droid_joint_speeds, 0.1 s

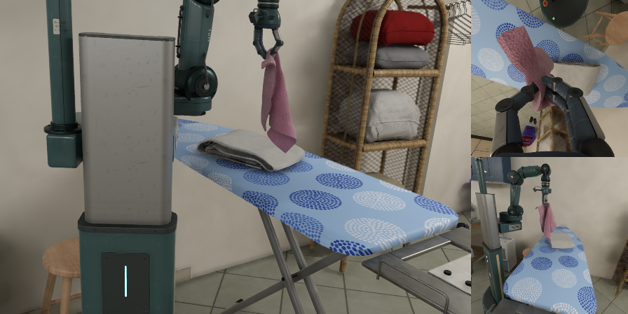R joints 85 -29 -5 88 0 96 -113, 208 -338 1277, 1 -1 -100, 55 84 0, 1, tips 0 -20 121, 10 -5 121, -10 -6 121. Torso joints 789. Camera -1167 -163 1385, 95 -8 -29, -6 -100 6

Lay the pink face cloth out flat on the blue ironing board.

[0.38, 0.02, 0.14, 0.05, -0.14, 0.00, -0.82, 1.00, 0.000, 0.000, 0.000, 0.000, 0.000, 0.000, 0.000, 0.000, 0.000, 0.000]
